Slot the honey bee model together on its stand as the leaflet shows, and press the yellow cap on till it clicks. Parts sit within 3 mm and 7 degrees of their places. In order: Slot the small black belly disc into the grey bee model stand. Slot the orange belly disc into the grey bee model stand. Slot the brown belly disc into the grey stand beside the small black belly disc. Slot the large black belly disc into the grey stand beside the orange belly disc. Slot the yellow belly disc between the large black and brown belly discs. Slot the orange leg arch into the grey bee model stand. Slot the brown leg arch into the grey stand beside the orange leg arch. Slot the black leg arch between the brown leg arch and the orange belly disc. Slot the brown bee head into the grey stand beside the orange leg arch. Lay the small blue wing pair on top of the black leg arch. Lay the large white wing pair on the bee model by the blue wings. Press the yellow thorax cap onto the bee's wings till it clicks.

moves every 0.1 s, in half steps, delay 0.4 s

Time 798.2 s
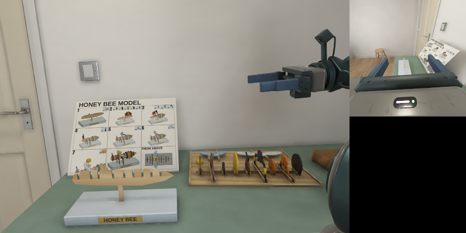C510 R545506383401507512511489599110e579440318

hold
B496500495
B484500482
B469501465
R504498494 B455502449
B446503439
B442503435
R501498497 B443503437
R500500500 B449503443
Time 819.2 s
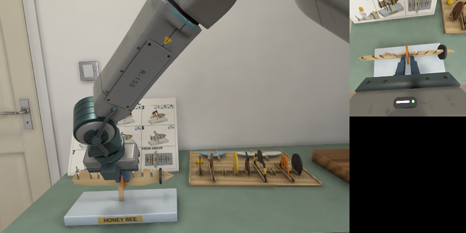C510 R462563384501578562600500499013e523464314

R542436534
R564458554498504501500
R576482564498504501509
R582500568500504500500
R581506566
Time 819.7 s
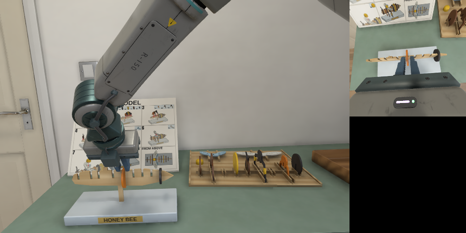C510 R464554386501578562600500499013e527460312

R581508566500504500500
R581508566
R581508566500504500500
R581508566500504500500
R581510566500504500500
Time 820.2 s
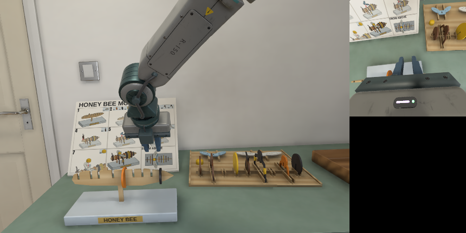C510 R483549402502579562600500496022e538458316

R581514565
R572524557500502500500
R559536547500502500500
R536538530
R516534514
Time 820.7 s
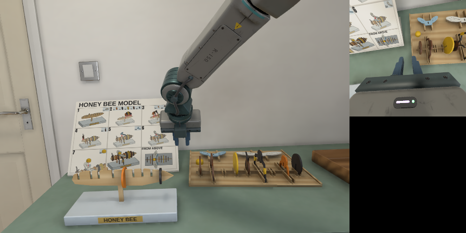C510 R505552419505579561600500492022e548462323

R506520504502502499500
hold
R499500498500500500500
hold
hold
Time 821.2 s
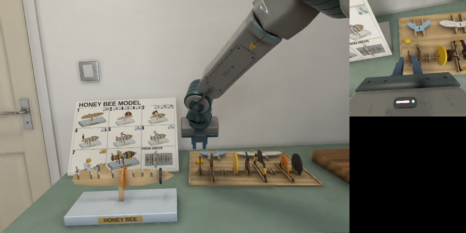C510 R518560430505579561600500491022e553468330

hold
R501516502
R501536504
R501554504
R501558502
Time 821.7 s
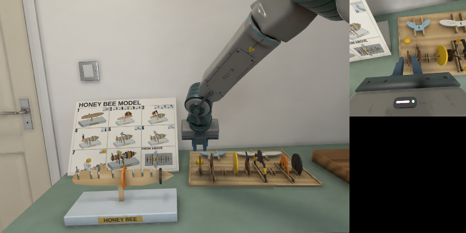C510 R518561430506579561600500491022e552469330

R500550500
R500536500
R502518499
hold
R497500499
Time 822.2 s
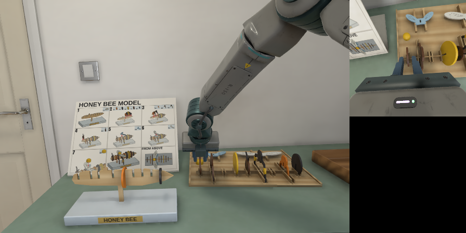C510 R518572430506579561600500491022e550473333

R497500499500498500478
hold
hold
hold
R500496500
